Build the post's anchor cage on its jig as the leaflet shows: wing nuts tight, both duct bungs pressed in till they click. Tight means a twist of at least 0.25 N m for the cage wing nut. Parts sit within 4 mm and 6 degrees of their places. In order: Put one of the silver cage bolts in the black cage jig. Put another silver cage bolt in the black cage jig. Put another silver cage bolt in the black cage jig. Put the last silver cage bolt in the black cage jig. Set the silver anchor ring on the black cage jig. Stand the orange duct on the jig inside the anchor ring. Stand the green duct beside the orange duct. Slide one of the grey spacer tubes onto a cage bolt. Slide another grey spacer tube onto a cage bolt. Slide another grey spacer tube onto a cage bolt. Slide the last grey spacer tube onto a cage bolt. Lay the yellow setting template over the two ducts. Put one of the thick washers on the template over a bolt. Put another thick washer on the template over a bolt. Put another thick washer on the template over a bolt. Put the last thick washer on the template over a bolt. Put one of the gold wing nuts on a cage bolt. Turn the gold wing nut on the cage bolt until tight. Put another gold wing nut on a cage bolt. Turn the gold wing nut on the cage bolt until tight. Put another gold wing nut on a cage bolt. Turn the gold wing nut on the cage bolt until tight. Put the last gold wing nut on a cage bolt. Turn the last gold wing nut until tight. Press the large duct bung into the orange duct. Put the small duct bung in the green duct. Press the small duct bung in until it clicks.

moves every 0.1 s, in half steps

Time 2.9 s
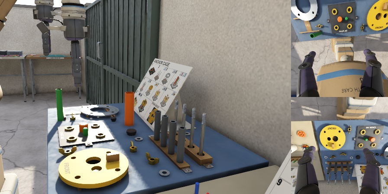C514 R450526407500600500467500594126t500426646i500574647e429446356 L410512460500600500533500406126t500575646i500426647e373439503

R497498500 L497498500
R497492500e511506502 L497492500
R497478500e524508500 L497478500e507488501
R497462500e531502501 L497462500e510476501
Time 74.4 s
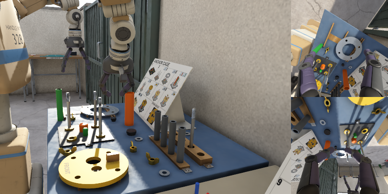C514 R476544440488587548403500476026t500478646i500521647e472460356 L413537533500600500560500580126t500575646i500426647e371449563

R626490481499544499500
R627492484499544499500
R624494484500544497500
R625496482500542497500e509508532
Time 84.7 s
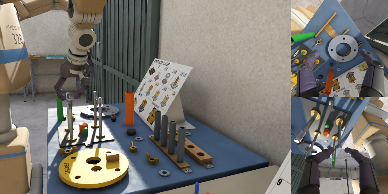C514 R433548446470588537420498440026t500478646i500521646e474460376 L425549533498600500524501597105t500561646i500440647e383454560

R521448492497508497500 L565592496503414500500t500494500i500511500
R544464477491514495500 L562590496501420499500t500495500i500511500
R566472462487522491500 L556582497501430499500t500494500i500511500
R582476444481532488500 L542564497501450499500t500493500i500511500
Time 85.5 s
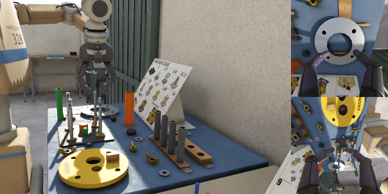C514 R462538421495598520402499482026t500478646i500521646e466445359 L440572532497600499460500592060t500543646i500466647e401472553

R556490395470546495500e487492467 L499498499t500493500i500504500
R540492397473540497500e493506462 Lt500489500
R528494405477532499500 Lt500491498i500517496
R515496425483520498500 Lt500496500i500501500
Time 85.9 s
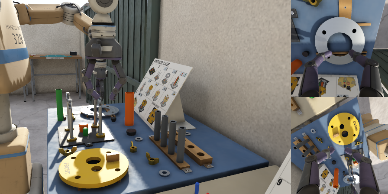C514 R471537401500600504400499509026t500478646i500521646e463445349 L441572532498600499460500592040t500532646i500475646e401472553

R506496451490510499500 Lt500498500
R500498473493506499500 Li500493501
R498498490 Lt500499500
hold
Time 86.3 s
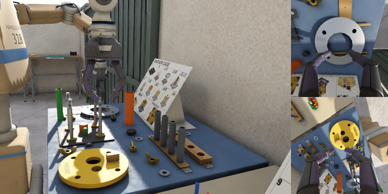C514 R471537395500600500401500513026t500478646i500521646e462445346 L441572532498600499460500592045t500531646i500470646e401472553

hold
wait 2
L496498502
R496496502
hold
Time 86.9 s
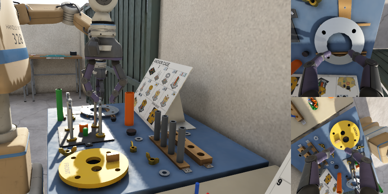C514 R471537396500600500401500512026t500478646i500521646e462445347 L440572533498600499460500592045t500531646i500469646e400472553

hold
hold
L497520500
L497544500499498501500
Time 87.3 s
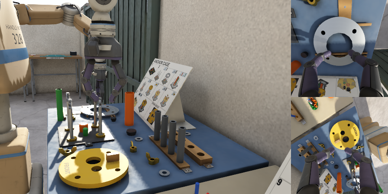C514 R471537396500600500401500512026t500478646i500521646e462445347 L440575533497600499460500592045t500531646i500469646e401473553

L499558501
R497498500 L499558501
L497542500
L496526499
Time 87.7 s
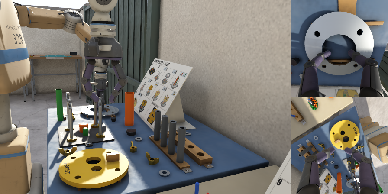C514 R471537396500600500401500512026t500478646i500521646e462445347 L440586533497600498460500592045t500531646i500469646e403482551

L499512499
L499504499
L497500500
hold
hold
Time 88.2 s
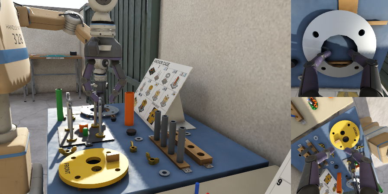C514 R471537396500600500401500512026t500478646i500521646e462445347 L440588533497600499460500592045t500531646i500469646e403483551

hold
Lt500512500i500488500
Lt500524500i500476500
Lt500527500i500472500
Lt500522499i500477499
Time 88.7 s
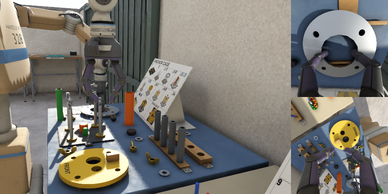C514 R471537396500600500401500512026t500478646i500521646e462445347 L440587533497600498460500592063t500541647i500462647e403483551

Lt500525498i500472499
Lt500528496i500467497
Lt500531495i500462495
Lt500534494i500457493
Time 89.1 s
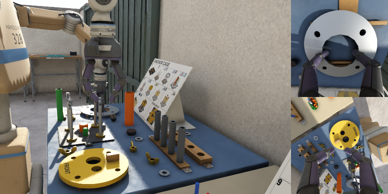C514 R471537396500600500401500512026t500478646i500521646e462445347 L440587533497600498460501592063t500543647i500463648e403483551

Lt500536493i500453491
Lt500538491i500448488
Lt500539490i500444486
Lt500541489i500440483
Lt500542488i500437481
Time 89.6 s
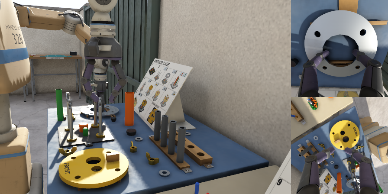C514 R471537396500600500401500512026t500478646i500521646e462445347 L440587533497600498460501592064t500544647i500463649e403483551

Lt500544487i500435478
hold
Lt500545488
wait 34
L497492500
L497478500
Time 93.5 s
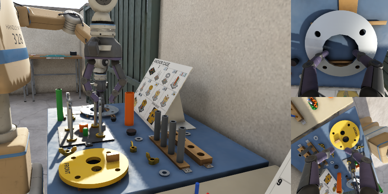C514 R471537396500600500401500512026t500478646i500521646e462445347 L440586533498600497460502591066t500544646i500461648e402483552

L497460500504504501500
L498442496503512500500
L498422493501522499500
L498404487501532499500e494428495
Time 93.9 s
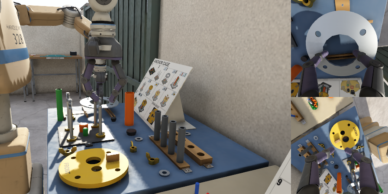C514 R471537396500600500401500512026t500478646i500521646e462445347 L440574532498600499471500596066t500544645i500461648e401476553

L499396480501540501500
L500394470500544500500
L497400458500548500500
L498406445501552499500
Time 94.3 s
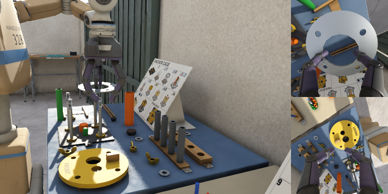C514 R471537396500600500401500512026t500478646i500521646e462445347 L440553525498600500504500600066t500544645i500461648e399460550

L497418431500554500500
L496430417499556499500
L496446405499556499500
L495460403499556499500e525466439
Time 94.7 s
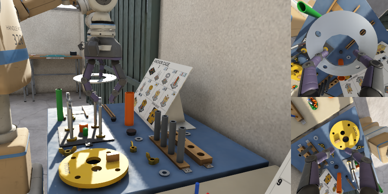C514 R471537396500600500401500512026t500478646i500521646e462445347 L440541507499600501544500590066t500544645i500461648e402450541

L495472397500556500500
L495482397499552499500
L494492398499550499500
L495500397499548499500
